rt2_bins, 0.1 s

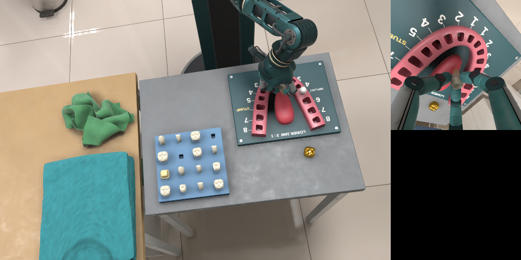R 341 179 94, -1 20 -98, -23 95 20, 15, tips 0 -16 152, 14 8 152, -13 8 152. Base. Camera 868 64 1110, -36 -13 -92, -3 99 -12

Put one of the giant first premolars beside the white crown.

0 123 137 128 120 126 163 254 128 128 128 128 128 128 128 128 128 128 128 128
